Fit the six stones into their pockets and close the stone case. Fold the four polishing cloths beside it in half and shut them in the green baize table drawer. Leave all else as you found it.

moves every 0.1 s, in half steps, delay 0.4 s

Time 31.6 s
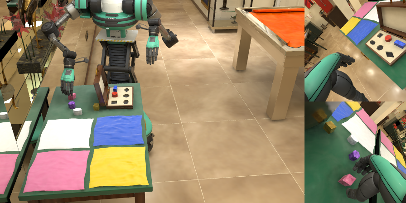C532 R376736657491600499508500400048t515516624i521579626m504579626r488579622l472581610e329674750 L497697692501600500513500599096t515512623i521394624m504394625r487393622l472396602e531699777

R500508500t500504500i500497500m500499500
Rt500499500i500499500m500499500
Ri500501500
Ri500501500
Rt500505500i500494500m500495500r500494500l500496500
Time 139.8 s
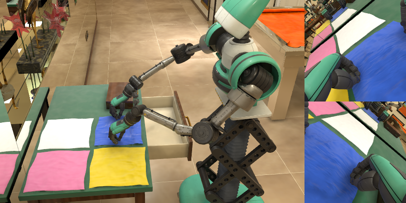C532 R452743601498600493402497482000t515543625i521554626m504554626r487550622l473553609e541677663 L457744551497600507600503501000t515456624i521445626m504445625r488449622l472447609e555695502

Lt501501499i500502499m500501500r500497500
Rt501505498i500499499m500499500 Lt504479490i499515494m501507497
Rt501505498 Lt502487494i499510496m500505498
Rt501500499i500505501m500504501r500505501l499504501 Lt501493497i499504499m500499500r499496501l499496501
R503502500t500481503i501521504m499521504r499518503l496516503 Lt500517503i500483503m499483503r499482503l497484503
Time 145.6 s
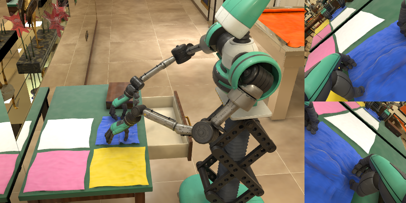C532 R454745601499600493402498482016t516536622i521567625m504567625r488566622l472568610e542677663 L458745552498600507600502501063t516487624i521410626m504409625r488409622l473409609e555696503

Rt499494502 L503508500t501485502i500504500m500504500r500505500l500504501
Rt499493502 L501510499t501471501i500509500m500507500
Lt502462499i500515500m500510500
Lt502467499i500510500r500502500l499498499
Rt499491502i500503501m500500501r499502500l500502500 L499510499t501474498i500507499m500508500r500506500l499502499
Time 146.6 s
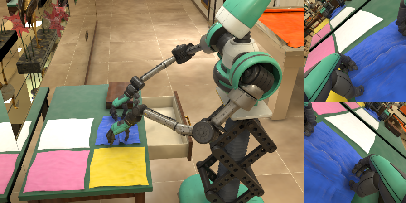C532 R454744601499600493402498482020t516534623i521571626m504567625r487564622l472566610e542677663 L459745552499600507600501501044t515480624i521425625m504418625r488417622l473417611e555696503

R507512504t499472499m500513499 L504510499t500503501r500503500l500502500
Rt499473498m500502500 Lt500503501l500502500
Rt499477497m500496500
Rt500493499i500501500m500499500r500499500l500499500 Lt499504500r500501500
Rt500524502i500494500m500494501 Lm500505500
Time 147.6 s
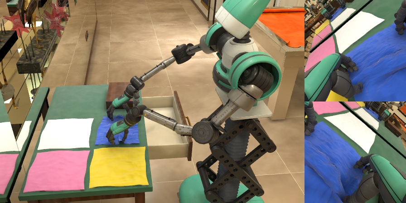C532 R455744601500600493402498482070t515503624i521582626m504594625r487588622l473587610e542677663 L458745552498600507600502501037t515478623i521428625m504423625r488432622l472430609e556696503

Rt498472506i500513501m500495501r500497500l499499499 Lt500512500i500488500m500491500r500484500l500484501
R500500500500500500500t498465506i500521502m500504501r500507500l500509499 L500500500500500500500t500514500i500488500m500489500r500484500l500484499
Ri500519501m500506501r500510500l500508500 Lt500516500m500489500r500489500
Rt499482500m500506500 Lt500514500m500492500
Rt499488500l500502500 Lt500504500m500498500
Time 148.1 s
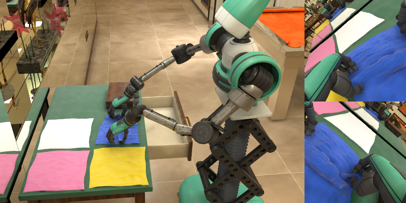C532 R454745601499600493402498482018t517540620i521565623m504581625r487578622l473578610e541677663 L458745552498600507600502501041t515479624i521423626m504424625r487427622l472424611e555696503

Rt499490499 Lt500502500m500501500
Rt499492499
hold
Rt500497500
Rm500499500
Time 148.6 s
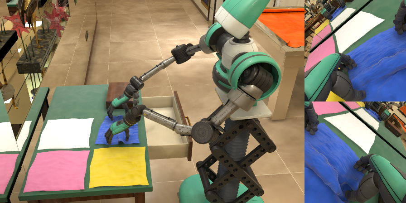C532 R454744601499600493402498482064t515507624i521587625m504587625r487587622l472589609e541677663 L458745552498600507600502501067t515495624i521413626m504412625r487413622l472411609e555696503

Rt500500501 Lt501500500
R500504500501500496500t500501500
R500508500t500502500 Lt500499500
R500508500501500496500
R501508501500500497500t500502500i500501500m500501501r500501500l500501500
R500508500
Rt500499500i500503500m500504501r500503500l500503499
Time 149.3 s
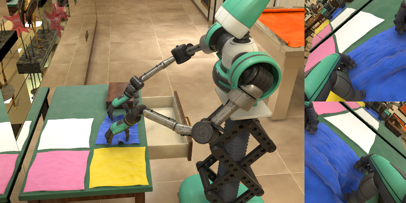C532 R454744601501600493402499482069t515503624i521587625m504587625r487587622l472589609e541677662 L458745552498600507600502501066t515494624i521413626m504413625r487413622l472411609e555696503

R497510500m500505501 Lt500499500
R497508500i500503500m500506502r500503500l500503499
R497508500t500497500i500503500m499509502r500503500l500503499
R496508499m499510502
R494508500t500496500i500504500m499515501r500504500l500503499
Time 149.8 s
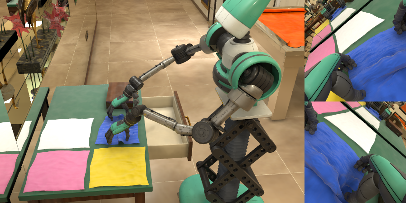C532 R454745601501600493402500482069t515504624i521589625m504587624r487589622l473590609e541677662 L458745552498600507600502501066t515494624i521413626m504413625r487413622l472411609e555696503

R494508500t500499500i500501500m499515501r500501500l500501500
R493508501t500496500i500504500m499521501r500504500l500504498
R493506501t500499500i500501500m500519501r500501500l500501500
R492506500t500495500i500505500m500525499r501505500l499504498
Rt500499500i500501500m500520499r501501500l500501500
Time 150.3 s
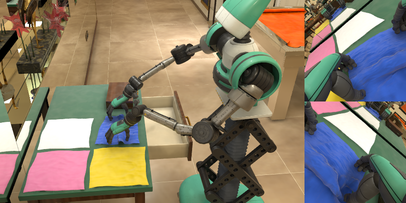C532 R453744601501600494402500482075t515500624i521594625m504587625r487594622l473595607e540677661 L458745552498600507600502501065t515493624i521413626m504413625r487413622l472411609e555696503

R493508499t500494500i500504500m499522497r500506500l499505498
R494506500t500497500i500503500m500515498r500503500l500504498
R494506500t500495499i500506499m500516497r500506500l500505498
R494504500t500495499m500512498
R493504499t501493498i500505499m500511498r500505499l499504498
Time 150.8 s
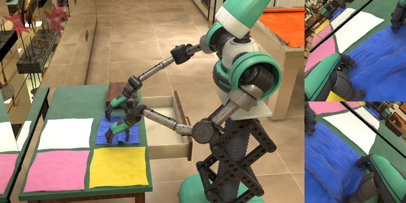C532 R452744600501600493402499482091t515495624i521598625m504605625r488598622l472598606e540677661 L458745552498600507600502501065t515493624i521413626m504413625r487413622l472411609e555696503

R493504499t501494499m499505499
Rm500493501
Rm500490502
Rt500501500m500489502
Rm500489502
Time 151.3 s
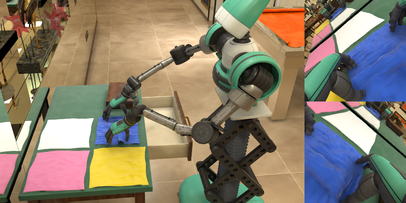C532 R451745600501600494402500482096t515488623i521605624m504620623r488605622l472604602e539677660 L458745552498600507600502501065t515493624i521413626m504413625r487413622l472411609e555696503

Rt500502500m500488502
Rm500488502
Rm500489502
R503502500m500489502 L500498500
R504496501m500490502 L500494500
R504492501m500491502 L500490500500500497500
R503486500t499500501 L497488500
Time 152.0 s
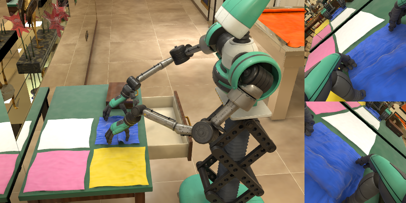C532 R450745600501600493402500482096t516488622i521606624m504610624r488607621l472604602e539677660 L458745552498600507600502501065t515494624i521413626m504413625r487413622l472411609e555696503

R504486499t499508502i500492501m500495500r500494500l501497502 L497490500
R508490500t500511502i500494502m500501499r500490500l501494503 L496494499
R516496501t500505501i500496501m500501499r500498500l500499501 L494496497
R520496500t500506500i500495500m500496499r500497500l500498501 L493498499
R520498500t500508500i500491500m500490500r500493500l500495503
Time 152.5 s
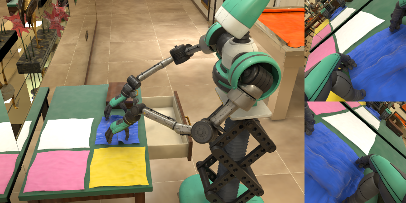C532 R451743600502600494402500482096t515488623i521606624m504600626r488607621l472604602e539677660 L458744552499600507600501501065t515493624i521413626m504413625r487413622l472411609e555695503

R518500498t500512500i500489500m500488500r500487500 L497500500
R516502499t500512500i500489500m500488500r500487500l500492503 L499502499
R511504500t500505500i500490500m500495500r500494500l500490502 L499504499
R508504500t500504500i500496500m500495500r500495500l500494501 L500504500
R506506500t500503500m500499500r500494500l499496500 L500504500
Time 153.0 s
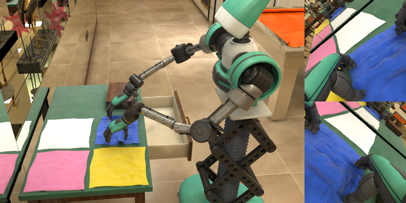C532 R455742600502600493402500482079t515500624i521595626m504594625r488597621l472599605e541677663 L456743552499600507600501501065t515493624i521413626m504413625r487413622l472411609e554694503

R503506500t500513499i500496500m500496500r500493500l499497499 L500504500
Rt501522497i500490499m500494499l499497498
Rt500497500i500499500m500499500r500502500l500502498
hold
Ri500505500l500504500
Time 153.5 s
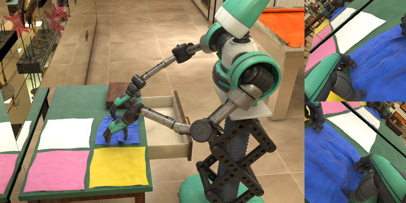C532 R458743600502600493402501482057t515511624i521583626m504583625r488583621l474583611e543677664 L456744551499600507600501501065t515493624i521413626m504413625r487413622l472411609e554694504

hold
Rm500501500
hold
Rt500501500m500500501r500499500l500499500
R500504500m500499500 L500506500
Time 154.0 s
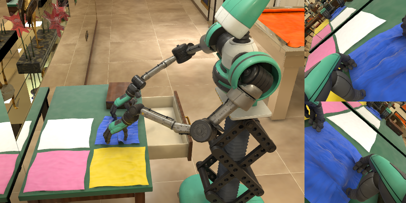C532 R458744600502600493402501482053t515513624i521581626m504581625r488582621l473584609e543677664 L456744551499600507600501501065t515493624i521413626m504413625r487413622l472411609e554694504

R500512500 L500512500
R501516499 L501516501
R503516500500500500500 L501516501
R503518500500500500500m500501501 L501518501
R503516500 L500516500
L500514500
Rm501501501
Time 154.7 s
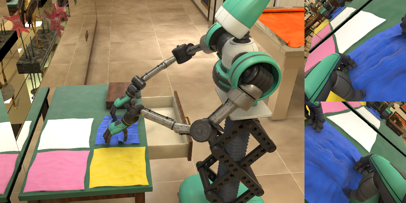C532 R457745600501600493402500482054t515512624i521582625m504580624r488582621l473584609e543678664 L456745551499600507600501501065t515493624i521413626m504414625r487413622l472411609e554694504

R503514500
L503512500
R503512500 Lm500499501
hold
Rm500502501 L500512500
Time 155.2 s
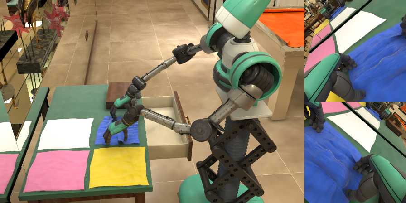C532 R457744600500600493402499482053t515513624i521582625m504581625r488582621l473584609e543678664 L456745551499600507600501501065t515493624i521413626m504414625r487413622l472411609e554694505

Lt501500501
Rt500502500i500498500m500500501r500498500l500499500 Lt500498501i500501500m501501501r500501500l500502500
Rt500505500i500495500m500496500r500495500l500496500 Lt500495500i500504500m500505501r500505500l500505500
Rm500495500 Lt500497500m500505500
Ri500495500r500495500l499496500 Li500504500r500505500l500504500
R501514501i500495500m501500500r500495500l499496500 Lt500496500i500504500m500501500r500505500l500505500
Ri500495500r500495500l500496500 Li500504500r500505500
Rt500501500i500495500r500495500l500495500 Li500505500r500505500l500505500
Ri500495500r500496500l500495500 Lt500496500i500505500m501500500r500505500l500505500
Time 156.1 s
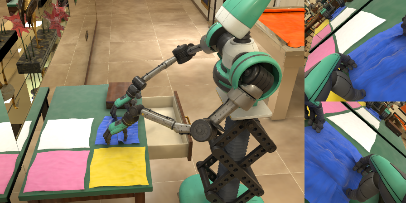C532 R457744600500600493402499482051t515513624i521578625m504581625r488578621l473580609e543678664 L456745551498600507600501501063t515493625i521416626m504414625r487417622l472416609e554694505

Ri500495500m500500501r500496500l500495500 Lt500495500i500506500r500505500l500505500
Ri500495500r500496500l500495500 Li500506500r500506500l500505500
Ri500495500r500496500l500495500 Li500506500r500506500l500505500
Ri500495500r500496500l500495500 Lt500495500i500506500r500506500l501505500
Ri500495500r500496500l500495500 Lt500494500i500506500r500506500l501505500
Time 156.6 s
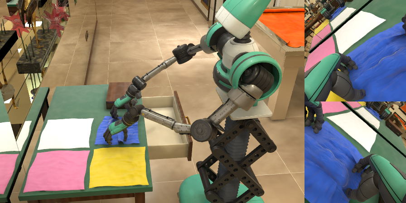C532 R458745600500600493402499482047t515513624i521570625m504581625r488570621l472574609e543678664 L456745551499600507600501501059t515492625i521423626m504413625r488424622l472423609e554694505

Ri500495500r500496500l500495500 Li500506500r500506500l500505500
Ri500495500r500496500l500495500 Lt500498500i500506500r500506500l500505500
Ri500495500r500496500l500495500 Li500506500r500506500l500505500
Ri500495500r500496500l500494500 Li500507500m500500501r500506500l500505500
Ri500494500r500496500l500494500 Li500507500r500506500l500505500
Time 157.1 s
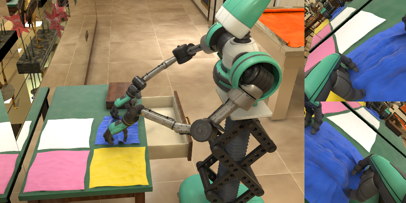C532 R457744600500600493402499482043t515513624i521561625m504581625r488563621l472565609e543678664 L456745551499600507600501501053t515492625i521434626m504413625r488434622l473432609e554694505

Ri500494500r500496500l500494500 Li500507500r500506500l500505500
Ri500494499r500496500l500494500 Li500507499r500506499l500506500
Rt500504500i500495498r500498500 Li500508499r500506499l500506500
Rt501517498i499493497m500497500r500505500l500509500 Li500507498r500506500l500506500
Rt502530494i499489495m500493499 Lt500492500i500502499m500501500r500497501l500501500
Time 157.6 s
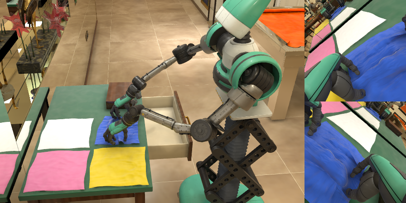C532 R457744600500600493402499482039t515513624i521555626m504581625r488558621l472557609e543678664 L456745551499600507600501501049t515492624i521442626m504413625r487443622l472439609e554694505

Rt504541487i498484492m500488498r500504500l500508500 Lt501477498i499507497m500506500r500487500l501489500
Rt503530489i498486493m501487498r500499500l500500499 Lt503463492i499513494m500510499
Ri498485492m501487498r500496500l500496500 Lt504457488i498517492m500513498r500493500l500493500
Rt504521491m500489498r500495500l500495500 Lt503468488i499515492m500515498r500502500l500502500
Rt501492504i500504502m500503502r500499500l500498500 Lt503472490m500514499r500505500l500505500
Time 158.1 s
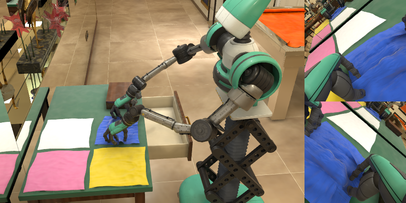C532 R457745600500600493402499482020t516527623i520544623m504580625r488559621l472559610e543678664 L456745551499600507600501501044t515492624i521452624m504413625r487450622l472447609e554694505

Rt502497504i501502501r500495500l500495500 Lt503473490m500512499r500506500l500505500
Rt502499503r500499500l500495500 Lt503472489m501511499r500506500l500505500
Rt501501502l500494500 Lt503471488m501508499r500506500l500505500
Rt501502501r500502500l500495500 Lm500506499r501507497
R497502500500500500500t501502501 L497502500500500500500t503471487r501506497l500503500
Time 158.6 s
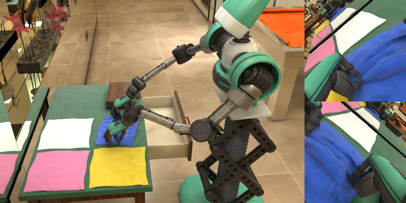C532 R457745600500600493402499481005t513537621i520545624m504569623r488557622l472557609e543678664 L455746551498600507600502501015t516470622i521455624m504423624r487441622l472440610e554694504

Rt501503501 Lt503471487m500504500r501504498l500503500
Rt501504500 Lt503471487r500501500
Rt501507499 Ll500502499
Rt501508499 Lt503471487m500502500l500502499
Rt501508499 Lt503471487r500501500
